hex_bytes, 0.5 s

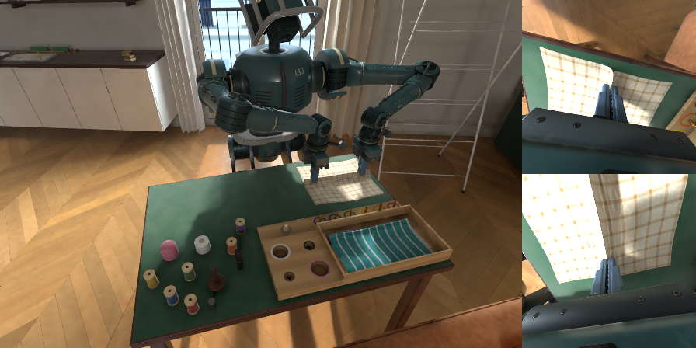R 171 641 811, 1 100 0, 23 0 -97, 2. L 349 641 847, 0 100 -1, 23 -1 -97, 2. Base. Camera 666, -2 61 80, 100 3 0

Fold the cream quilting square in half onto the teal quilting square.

80980364E800800800F80804802646800800800F80800800800
